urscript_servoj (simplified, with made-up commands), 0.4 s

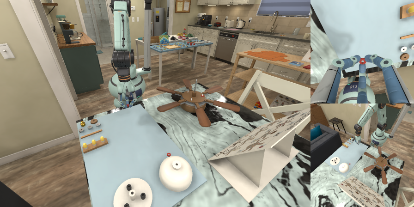R joints 23 17 108 3 47 109, 416 -179 128, 1 -1 -100, -70 -71 0, 13, tips 0 -13 147, 13 8 147, -12 7 146. Torso joints 282. Base. Camera 1038 -375 574, -70 42 -57, 52 86 0
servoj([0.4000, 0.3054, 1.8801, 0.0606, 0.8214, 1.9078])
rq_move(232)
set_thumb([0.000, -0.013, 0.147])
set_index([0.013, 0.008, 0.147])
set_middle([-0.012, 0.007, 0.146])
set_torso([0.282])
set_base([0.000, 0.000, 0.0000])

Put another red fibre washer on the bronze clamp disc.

servoj([0.1668, 0.1943, 1.9301, 0.0336, 0.8777, 1.6763])
rq_move(255)
set_thumb([0.000, -0.006, 0.144])
set_index([0.006, 0.003, 0.143])
set_middle([-0.006, 0.004, 0.143])
